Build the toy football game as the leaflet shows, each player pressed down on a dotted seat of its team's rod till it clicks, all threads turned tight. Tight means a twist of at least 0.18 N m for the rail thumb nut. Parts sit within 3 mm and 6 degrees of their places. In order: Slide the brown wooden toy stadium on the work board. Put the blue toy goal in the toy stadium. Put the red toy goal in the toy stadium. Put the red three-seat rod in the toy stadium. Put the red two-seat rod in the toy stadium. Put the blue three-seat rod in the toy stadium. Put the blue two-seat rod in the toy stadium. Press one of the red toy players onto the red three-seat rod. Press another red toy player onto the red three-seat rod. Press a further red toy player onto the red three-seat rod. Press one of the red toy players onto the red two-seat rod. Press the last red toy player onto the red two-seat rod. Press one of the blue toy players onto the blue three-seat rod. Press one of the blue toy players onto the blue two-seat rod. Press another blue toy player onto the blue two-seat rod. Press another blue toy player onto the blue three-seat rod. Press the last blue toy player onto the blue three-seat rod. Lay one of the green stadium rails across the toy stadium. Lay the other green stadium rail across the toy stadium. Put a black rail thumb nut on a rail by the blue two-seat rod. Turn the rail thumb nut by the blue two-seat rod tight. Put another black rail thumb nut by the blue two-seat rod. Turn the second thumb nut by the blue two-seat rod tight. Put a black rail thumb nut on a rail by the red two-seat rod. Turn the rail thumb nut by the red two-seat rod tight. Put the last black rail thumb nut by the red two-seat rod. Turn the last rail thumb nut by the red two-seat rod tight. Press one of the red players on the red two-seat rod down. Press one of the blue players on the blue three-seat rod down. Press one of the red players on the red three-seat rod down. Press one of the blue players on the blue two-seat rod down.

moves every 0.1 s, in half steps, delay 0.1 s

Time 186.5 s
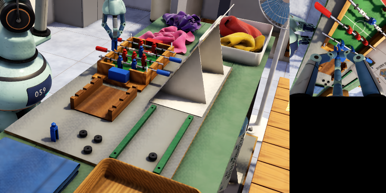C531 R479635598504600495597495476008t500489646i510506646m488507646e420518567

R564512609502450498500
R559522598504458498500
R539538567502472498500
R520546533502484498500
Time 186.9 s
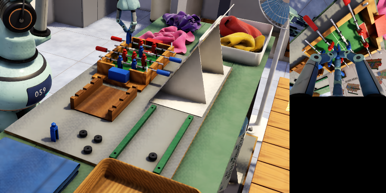C531 R491638617506600497600494507008t500489646i510506646m488507646e431524577

R507532513502492498500
Rt499511495
hold
hold
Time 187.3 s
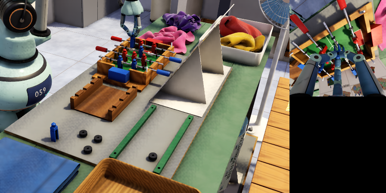C531 R494644621507600498599494514008t500489646i510506646m488507646e436527581

R498504502502498500500
R498506504502496498500
R498512502
R500520500
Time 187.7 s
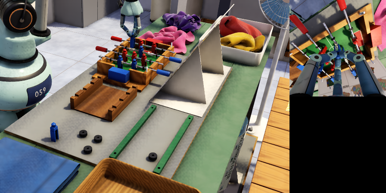C531 R494644622508600499599493516008t500489646i510506646m488507646e435527580

R500528500t499510495m519490488
R500530500t499510495
R500530500t499510495
R500530500t499510495
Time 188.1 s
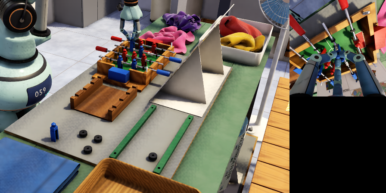C531 R493650622508600499598493516008t500489646i510506646m488507646e438529582

R500526500t499510494
R500520500t499510495
R500516500t499510495
R500514500t499510495
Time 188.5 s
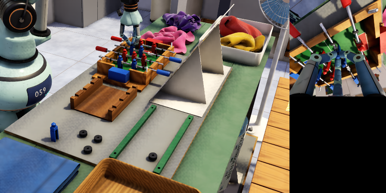C531 R494655622508600499598492516008t500489646i510506646m488507646e441531584

R500510500t499510495
R500508500t499510495
R500504500t499510495
R500500500t499510495i486493492
R500496500t499510495
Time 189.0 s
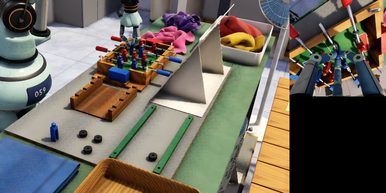C531 R494656622508600499598492516008t500489646i510506646m488507646e441531584

R500494500t499510495
Rt499510495m519490487
Rt499510495
R500498500t499510495
Rt499510495
Rt498510495i487493492
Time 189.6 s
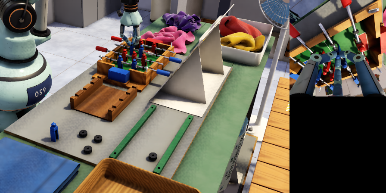C531 R494655622508600499598492516008t500489646i510506646m488507646e441531584

Rt498510495
R500502500500498500500t498510495
R498506500500494500500t498510495m520489487
R498508500500494500500t498510495
Rt498510495m519490487
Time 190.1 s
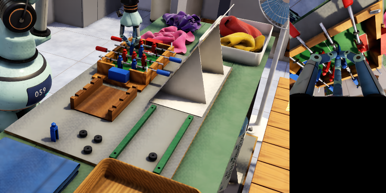C531 R493656622508600500598493519008t500489646i510506646m488507646e441531584

Rt498510495
Rt498510495
Rt498510495
Rt499505497i493496496m510495494
Rt500499500i499500500m501500500
Rt500498500i502501500m498501500
Rt500496500i504502500m496502500
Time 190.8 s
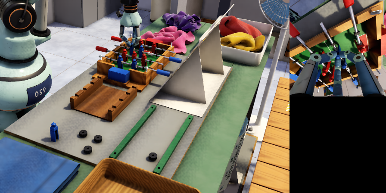C531 R493656622508600500598492519009t500488646i510506646m488507646e441531584

Rt500496500i504502500m496502500
Rm497502500
Rt500497500m499501500
Ri502501500
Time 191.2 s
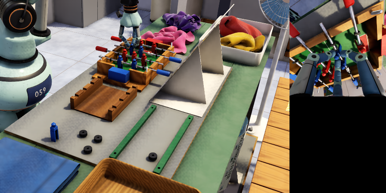C531 R493656622508600500598493519018t500484646i514509646m484509647e441531584

hold
hold
Rt500499500
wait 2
R498474496t500498500i502500500m499501500
